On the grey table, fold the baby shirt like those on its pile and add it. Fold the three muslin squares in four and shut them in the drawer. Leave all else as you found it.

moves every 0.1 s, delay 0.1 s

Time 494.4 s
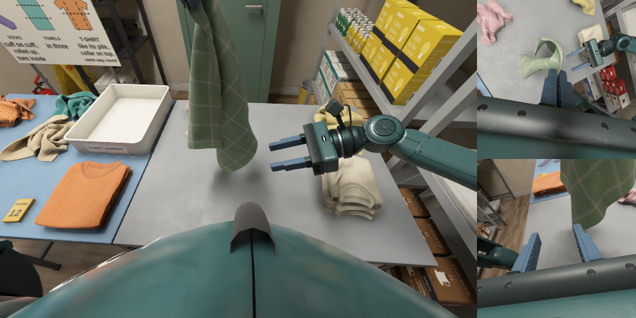C551 R519589322407537504504500600050e623562268 L484520334543587523575480437003e399505293 E503551

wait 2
R500501500500500499500 L500501499498500500500
R501502499499499498500 L501503498495500499500
R501503499499499498500 L501505497493499498500
R501503499499499498500 L501506496492498498500
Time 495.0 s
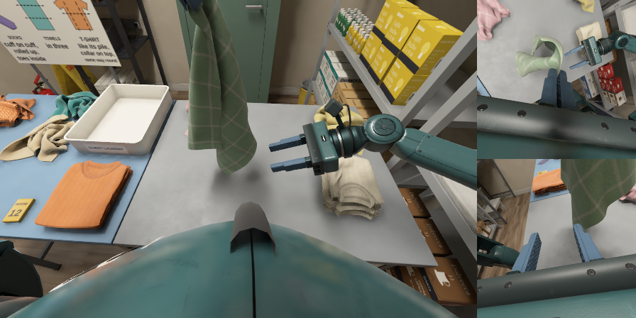C551 R519590322408539503504501600050e623562268 L485521333544588518575475439003e400506294 E503551

R501504498499499498500 L501506495491498498500e501501501
R502504498499499497500e501495502 L501506496490498498500
R502505499499500497500 L502506496489498498500
R502505499499500497500 L502507495489498497500
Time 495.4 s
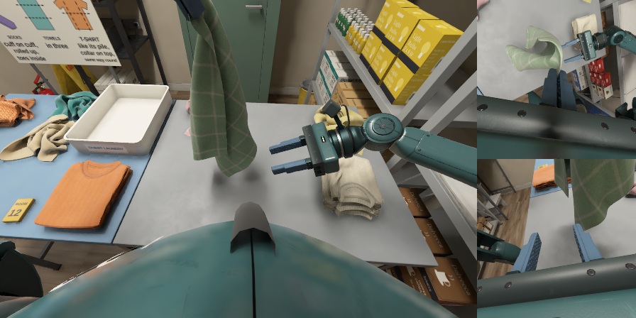C551 R520592321410543502503502600050e623560269 L485524331547588505576462447003e400507295 E503551

R501505498498499497500 L502507495489497497500
R501504498498499497500 L501507495488497497500
R501505499499499496500 L501507495488498497500
R502505498499499496500 L501507495489498497500
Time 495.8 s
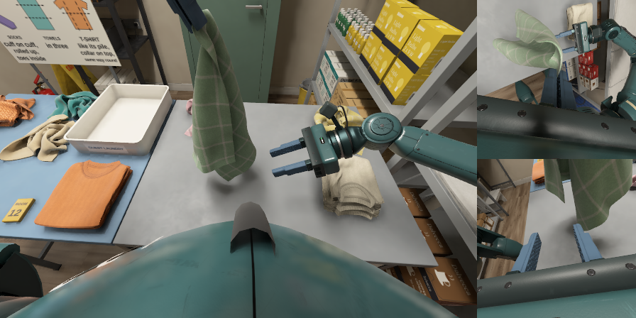C551 R521594321412547499502504600050e623560270 L486527329550586493576452456003e400510297 E503551

R502504498498499497500 L501506495490498497500
R502504498499499498500 L501506496490498498500e499504501
R501504499499499498500 L501506497490498498500
R501504499499499497500 L501505496491498498500
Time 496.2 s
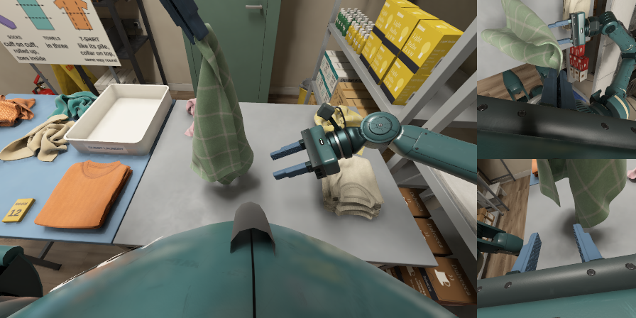C551 R521596320414551497500506600050e623559270 L486529327554582481575443468003e400512298 E503551

R500503499 L501504497493498498500
R500502499499500499500 L500503498495498499500
R500501499499500499500 L500502498497499499500
hold
